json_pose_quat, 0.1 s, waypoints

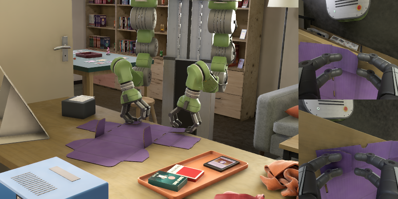R 403 -73 774, 3 36 -93, 7 93 36, 24, tips 18 -20 131, 18 20 130, -18 20 131, -18 -20 131. L 420 133 776, -1 -23 -97, 7 97 -23, 30, tips 19 26 133, 18 -20 131, -18 -20 131, -18 26 132. Base. Camera 1928 591 1283, -90 -36 -24, -38 92 2
{"right": {"position": [0.403, -0.073, 0.774], "rotation": [0.009, 0.038, 0.982, 0.183], "gripper": 0.024, "thumb": [0.018, -0.020, 0.131], "index": [0.018, 0.020, 0.130], "middle": [-0.018, 0.020, 0.131], "ring": [-0.018, -0.020, 0.131]}, "left": {"position": [0.420, 0.133, 0.776], "rotation": [0.001, 0.034, 0.993, -0.117], "gripper": 0.030, "thumb": [0.019, 0.026, 0.133], "index": [0.018, -0.020, 0.131], "middle": [-0.018, -0.020, 0.131], "ring": [-0.018, 0.026, 0.132]}, "base": [0.000, 0.000, 0.000]}

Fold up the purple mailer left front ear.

{"right": {"position": [0.402, -0.071, 0.767], "rotation": [0.007, 0.038, 0.980, 0.194], "thumb": [0.018, -0.021, 0.133], "index": [0.018, 0.020, 0.131], "ring": [-0.018, -0.022, 0.132]}, "left": {"position": [0.418, 0.112, 0.798], "rotation": [-0.003, 0.036, 0.992, -0.121], "gripper": 0.012, "thumb": [0.019, 0.014, 0.128], "index": [0.018, -0.020, 0.130], "ring": [-0.018, 0.014, 0.130]}, "base": [0.001, 0.000, 0.000]}
